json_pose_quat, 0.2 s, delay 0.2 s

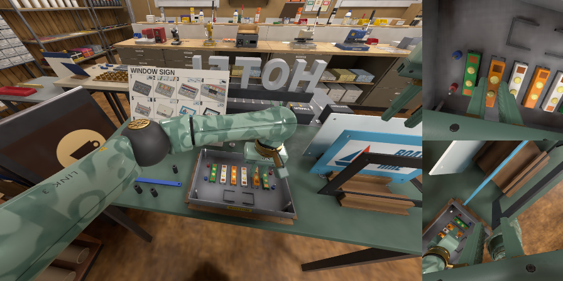R 417 -379 285, 0 1 -100, -64 -77 -1, 25. L 446 -152 39, 0 0 -100, 14 99 0, 17. Base. Head 0 44. Camera 182 0 447, 72 0 -70, 0 -100 0
{"right": {"position": [0.417, -0.379, 0.285], "rotation": [0.004, -0.941, 0.337, 0.001], "gripper": 0.025}, "left": {"position": [0.446, -0.152, 0.039], "rotation": [0.001, -0.072, -0.997, 0.000], "gripper": 0.017}, "base": [0.000, 0.000, 0.000], "head": [0.001, 0.768]}

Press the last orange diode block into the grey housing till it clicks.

{"right": {"position": [0.417, -0.380, 0.285]}, "left": {"position": [0.447, -0.150, 0.037], "rotation": [0.001, -0.072, -0.997, 0.002], "gripper": 0.000}}
